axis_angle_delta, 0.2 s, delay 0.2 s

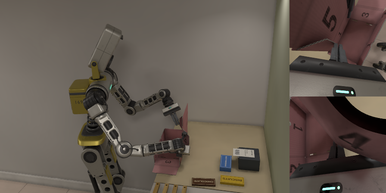R 519 -152 845, 15 70 -70, 97 -24 -3, 2. L 504 26 948, 35 -52 -78, -92 -1 -40, 3. Base. Camera 408 -1735 1897, -5 92 -39, 100 3 -6

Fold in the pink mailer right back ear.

right position: -0.2 0.1 -0.6; rotation: -0.70 0.63 0.33 0.6; gripper: 0.0
left position: -6.9 2.9 -3.3; rotation: 0.07 0.86 -0.50 20.3; gripper: 4.7
base: 0.0 0.0 0.0
